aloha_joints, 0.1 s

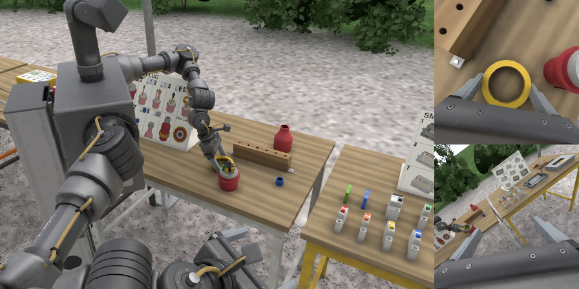R joints 109 129 -74 116 -63 38 -93, 279 -586 1196, 81 41 -42, 33 -91 -25, 110. L joints 87 29 -113 123 -54 -37 -39, 470 134 880, 36 -23 -90, -54 -84 -1, 92. Torso joints 772. Base. Camera 67 -942 1684, 29 80 -53, 94 -34 0
[1.511, 0.511, -1.981, 2.145, -0.946, -0.648, -0.675, 0.84, 1.904, 2.252, -1.296, 2.021, -1.100, 0.670, -1.618, 1.00, 0.772, 0.000, 0.000, 0.000]

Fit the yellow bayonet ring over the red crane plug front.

[1.554, 0.505, -1.969, 2.178, -0.987, -0.622, -0.617, 0.80, 1.904, 2.253, -1.297, 2.020, -1.100, 0.671, -1.620, 1.00, 0.772, 0.000, 0.000, 0.000]
